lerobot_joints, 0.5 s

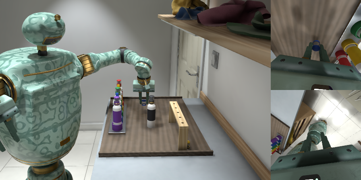R joints 105 94 -65 133 -103 124 14, 299 -341 214, 6 26 -96, -20 -94 -26, 32. L joints 122 86 -114 130 -137 124 -65, 334 413 80, -8 19 -98, -91 -42 0, 23. Torso joints 303. Base. Camera 900 -699 570, -46 83 -32, 87 48 0
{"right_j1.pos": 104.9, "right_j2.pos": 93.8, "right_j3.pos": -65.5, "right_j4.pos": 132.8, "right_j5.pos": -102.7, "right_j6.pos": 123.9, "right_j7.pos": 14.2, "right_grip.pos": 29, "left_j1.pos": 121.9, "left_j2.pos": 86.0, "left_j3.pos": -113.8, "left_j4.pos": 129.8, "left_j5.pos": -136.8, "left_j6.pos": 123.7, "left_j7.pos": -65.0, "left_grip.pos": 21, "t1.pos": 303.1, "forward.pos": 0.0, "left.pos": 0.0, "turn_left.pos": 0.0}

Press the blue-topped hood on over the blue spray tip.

{"right_j1.pos": 104.9, "right_j2.pos": 93.8, "right_j3.pos": -65.5, "right_j4.pos": 132.8, "right_j5.pos": -102.7, "right_j6.pos": 123.8, "right_j7.pos": 14.2, "right_grip.pos": 29, "left_j1.pos": 130.4, "left_j2.pos": 73.5, "left_j3.pos": -102.9, "left_j4.pos": 131.6, "left_j5.pos": -117.6, "left_j6.pos": 137.6, "left_j7.pos": -21.9, "left_grip.pos": 0, "t1.pos": 303.2, "forward.pos": 0.0, "left.pos": 0.2, "turn_left.pos": 0.0}
